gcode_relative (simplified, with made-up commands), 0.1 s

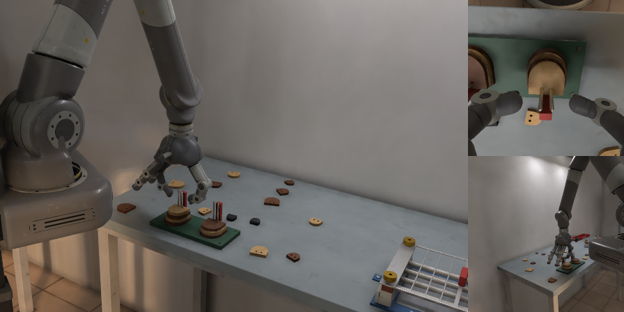R 420 140 73, 0 0 -100, -43 90 0, 51, tips 0 -38 160, 30 122 159, 0 36 162, -30 122 159. Base. Camera -145 -922 638, 53 77 -35, 83 -55 5

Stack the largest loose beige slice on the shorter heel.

G91 G1 X5.5 Y13.9 Z13.2 A-0.1 B0.2 C-4.6 S51.9
